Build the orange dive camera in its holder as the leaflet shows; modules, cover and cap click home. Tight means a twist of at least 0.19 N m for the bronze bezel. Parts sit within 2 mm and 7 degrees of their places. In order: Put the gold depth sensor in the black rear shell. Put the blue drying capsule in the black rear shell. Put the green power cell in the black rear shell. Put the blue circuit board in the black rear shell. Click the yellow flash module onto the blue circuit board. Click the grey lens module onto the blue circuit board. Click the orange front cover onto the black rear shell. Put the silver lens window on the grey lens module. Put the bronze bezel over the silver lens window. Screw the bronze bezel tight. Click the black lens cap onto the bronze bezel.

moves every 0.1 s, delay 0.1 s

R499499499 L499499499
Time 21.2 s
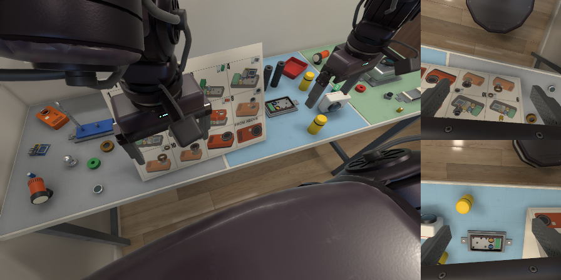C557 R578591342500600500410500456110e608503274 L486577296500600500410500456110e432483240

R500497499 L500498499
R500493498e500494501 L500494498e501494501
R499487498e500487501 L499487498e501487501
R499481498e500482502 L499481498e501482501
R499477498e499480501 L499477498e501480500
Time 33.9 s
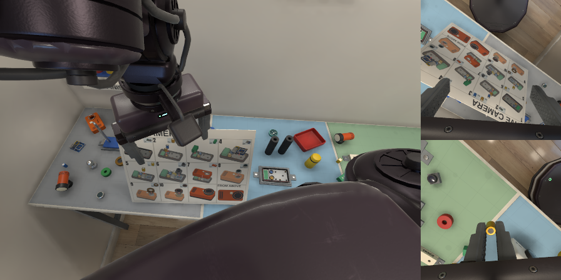C557 R635649291501600500424500434013e618523244 L486577296500600500410500456110e432483241

R437499525
R438500525
R438503525e511518525
R438506525e512524535
R439509525e511527546
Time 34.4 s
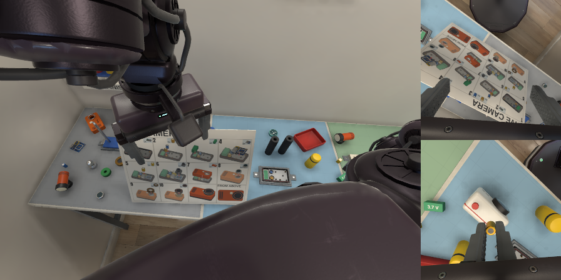C557 R597651307500600500424500434013e623530255 L486576296500600500410500456110e432483241

R440512524e508530554
R441517525e502533562
R443521523e494535565
R449527520
R458531515
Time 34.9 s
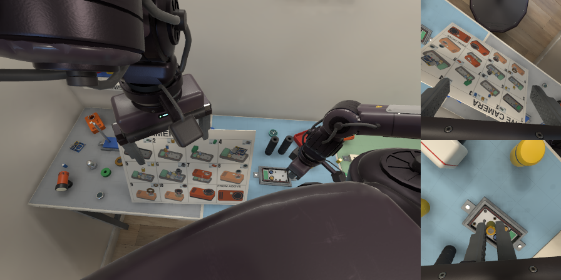C557 R567663319500600499424500435013e622548288 L486577296500600500410500456110e432483240

R475528508
R490522502
R498512499
hold
hold
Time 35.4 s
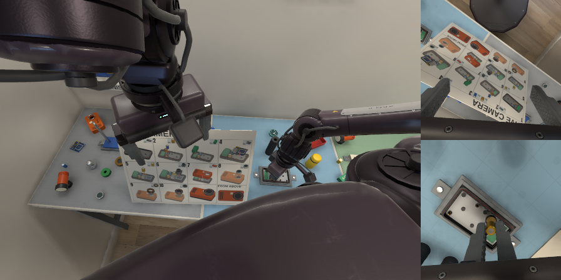C557 R563671321500600500424500435013e617555299 L486576295500600500410500456110e432483240

hold
hold
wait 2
R500499499
hold
hold
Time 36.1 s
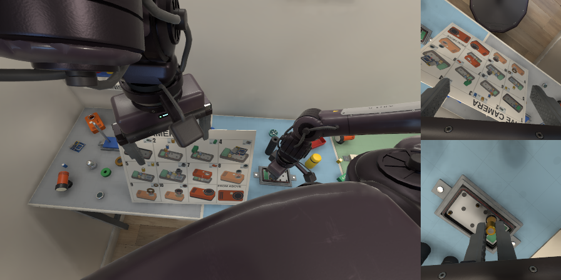C557 R563671321500600500424500435013e617555299 L486576295500600500410500456110e432483240

hold
R499502499
R499505498
R500505497
R500503498
hold
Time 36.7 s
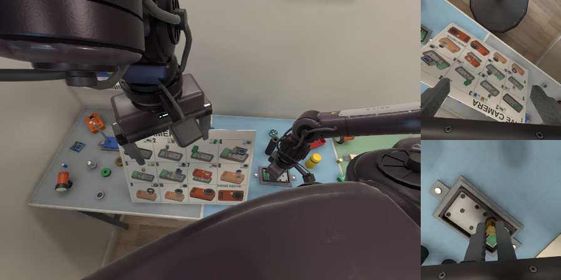C557 R563673321500600500424500435013e616556300 L486577296500600500410500456110e432483240

R499500499
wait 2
R500500498
R500502498
R500503499
R499502499
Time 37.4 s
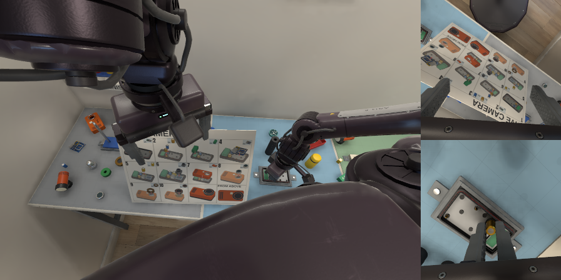C557 R563674320500600500424500435013e616556300 L486576296500600500410500456110e432483240

R499502499
R500502499
hold
R500500498
hold
hold
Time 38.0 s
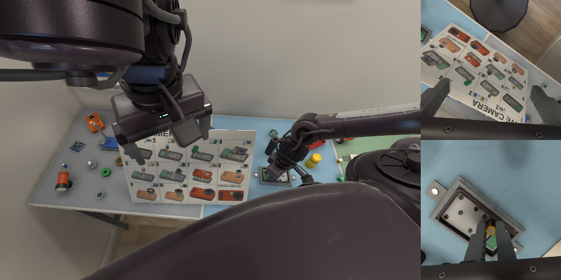C557 R563675321500600500424500435013e616556301 L486577296500600500410500456110e432483240

R500500498500500499510
R500500498500500499509
hold
hold
hold
R499500499
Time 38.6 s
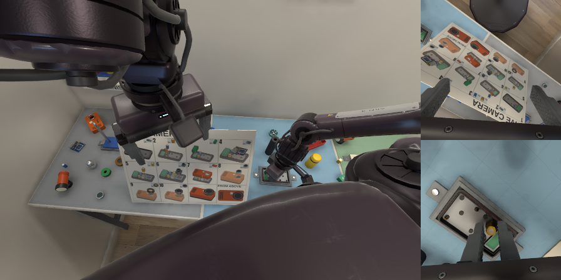C557 R563675321501600500424500435022e616557301 L486577296500600500410500456110e432483240

R499494500 L494503500499497500460
R500483501 L486509502498491499460
R501469505 L475516506497484497460
R501456512 L463524509496477496500
R502452518 L454530511495471495500
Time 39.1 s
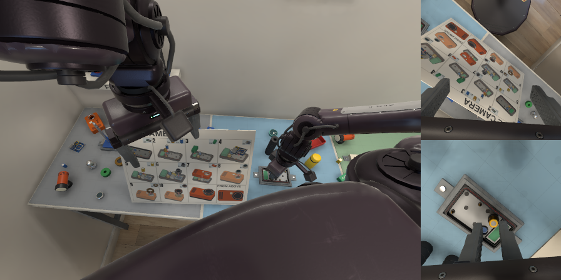C557 R563666323500600500424500435022e618552296 L478582298503600496419500441106e423488244

R504455524500500500500 L450534512495468495460
R505463523 L450535513497466495460
R505473518 L451535514498465496460
R503484510 L450535514499465496462e462533501
R501493503 L449535513500465496500e456544498
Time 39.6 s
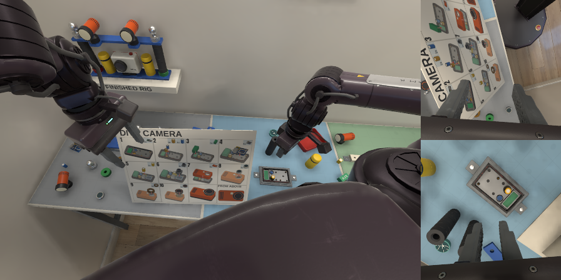C557 R566646334500600500424500434022e620550293 L449603307518598496477500403037e403503246

L449535513500464497500e457550495
L448536513500464498500e464550492
L447536514501464498500e471545489
L448535514502464498500
L448535514502463499500
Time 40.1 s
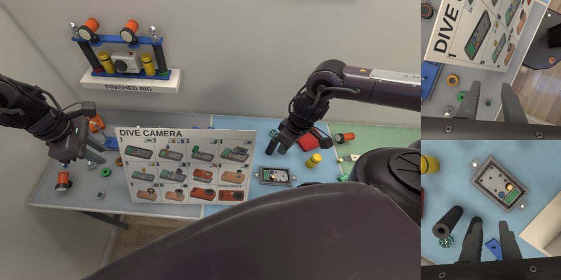C557 R566645334500600500424500434022e621550293 L423621314522597508538499408028e385528240

L448535515502463499500e488534493
L447535515502463499500e491533496
L446535515502464499500e495527500
L446535516502464500500
L446535515502463500500
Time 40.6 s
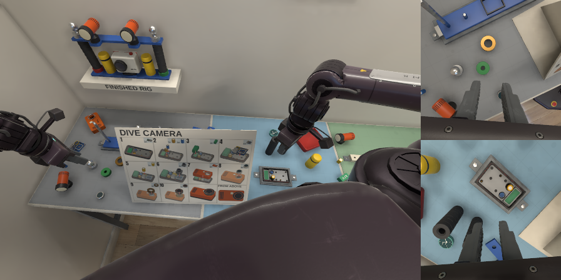C557 R566645334500600500424500434022e621550293 L391644323510597523592500461028e380543238

L447534516503464500500
L447534516503464501500
L450532515502466501500
L455529513502469500500
L464523512502474500500
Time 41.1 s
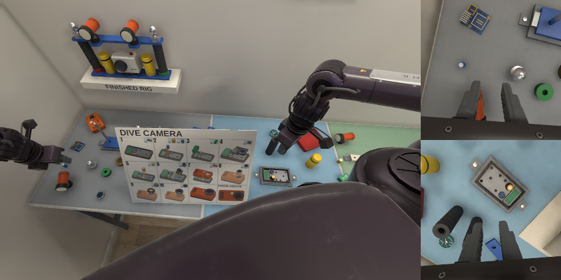C557 R566645334500600500424500434022e621550293 L364661329494596527598500520028e384558247

L475516509502482501500
L487508506502490501500
L496502503501496501500
hold
hold
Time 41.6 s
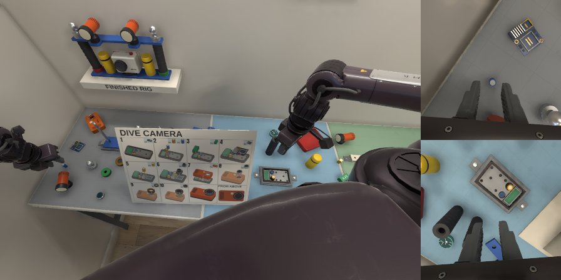C557 R566645334500600500424500434022e621550292 L354668332487596526590500544028e388564252

hold
hold
hold
R501500499 L501498499
hold
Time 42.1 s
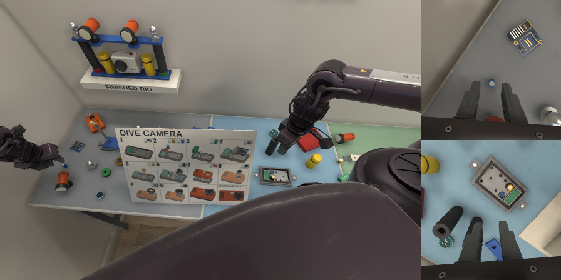C557 R566645334500600500424500434022e621550292 L354668332487596526590501544028e388564253

hold
hold
L501505499
L501511500
L501516500
L500516499
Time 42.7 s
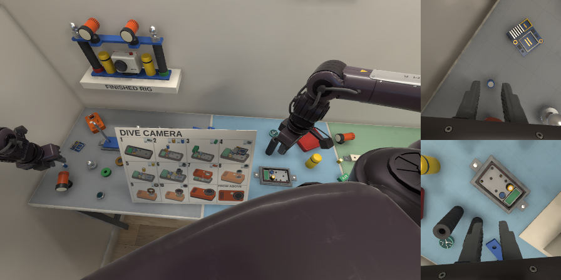C557 R566645334500600500424500434022e621550293 L354672333487596526590500544028e390567255

L500513499
L500508499
L501504498
hold
hold
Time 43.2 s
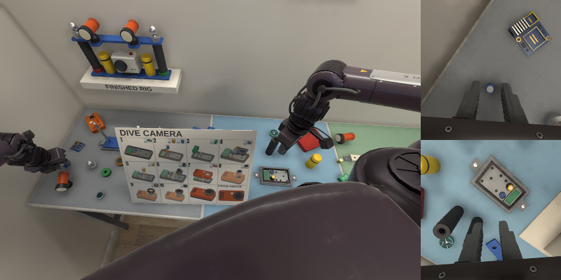C557 R566645334500600500424500434022e621550292 L354677333487596526590501543028e393571256

L500499498500500499480
hold
hold
hold
hold
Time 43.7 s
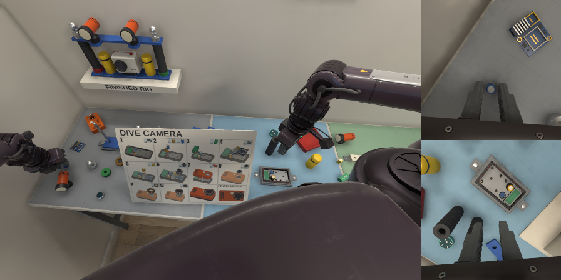C557 R566645334500600500424500434022e621550292 L354677333488596526590500543011e393571257

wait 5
L500499497
hold
hold
L501499498
hold
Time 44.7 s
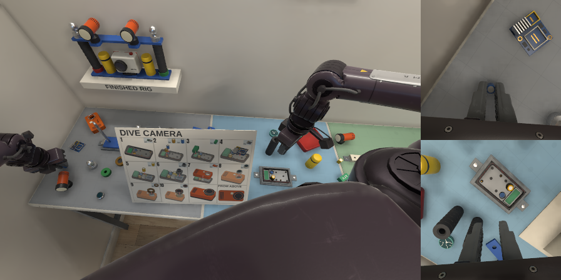C557 R566645334500600500424500434022e621550292 L354677332488596526590500543010e393571256

L501497498501500500495
L503487497
L507474497500501500500
L516461496499502500500
L527451496499504500500
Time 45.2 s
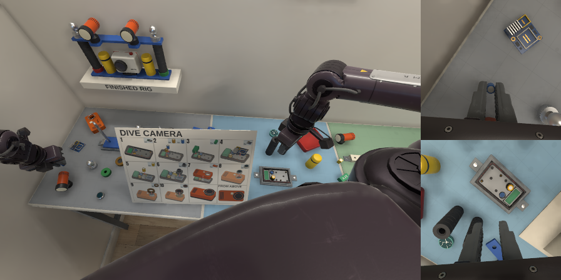C557 R566645334500600500424500434022e621550292 L358667332488596527591500542010e387563250

L536446496500505500500e486467483
L541446496500505500500e490467486
L544447497499505500500
L545448498499505499500
L546450500499504499500
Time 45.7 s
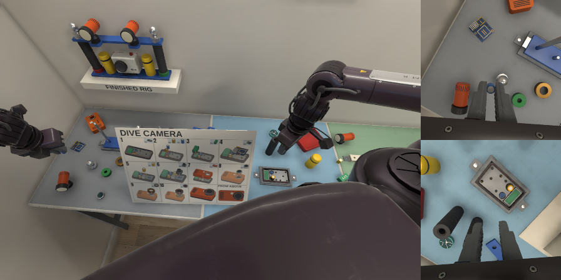C557 R566646334500600500424500434022e621550293 L380638331490595528594500533010e381546241

L548451501500504499500
L550451501500504500500
L549452501499504500500
L547455500499504500500e511477513
L543461499500504499500e514470512
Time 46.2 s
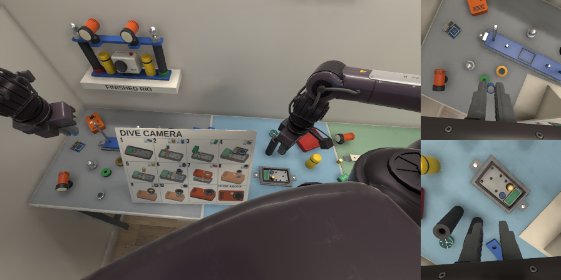C557 R566646334500600500424500434022e621550293 L406612332492596528596500526010e384535244

L532471499500504499500e514470509
L521480499e512477507
L510490498500501500500
hold
hold
